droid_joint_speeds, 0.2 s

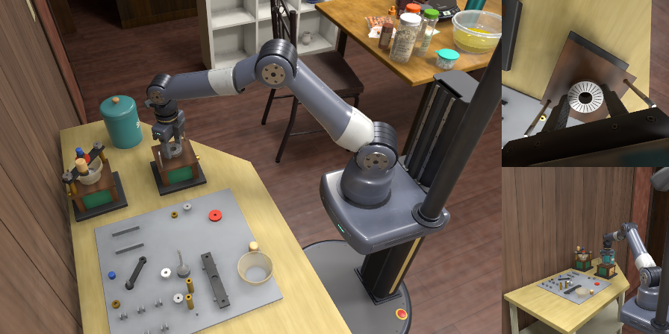R joints 30 56 49 0 75 12, 582 -306 119, 1 0 -100, -67 -74 -1, 54. Torso joints 590. Base. Camera 645 656 977, -22 -67 -71, -95 33 -1

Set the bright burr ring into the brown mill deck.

[0.00, 0.02, 0.01, 0.00, -0.03, 0.00, 0.60, 0.000, 0.000, 0.000, 0.00]
